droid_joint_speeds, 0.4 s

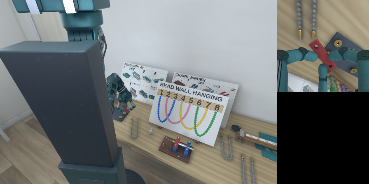R joints -1 -9 116 -41 -113 -84, 311 -63 92, 5 0 -100, 31 95 2, 23, tips 0 -20 136, 18 11 137, -16 9 136. Torso joints 840. Base. Camera -426 -240 738, 83 10 -56, 10 -99 -3

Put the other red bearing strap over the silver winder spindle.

[1.08, -0.02, 0.02, -0.02, 0.11, -0.30, 0.94, 0.000, 0.000, 0.000, 0.000, 0.000, 0.000, 0.000, 0.000, 0.000, 0.000, 0.000, 0.000, 0.000]
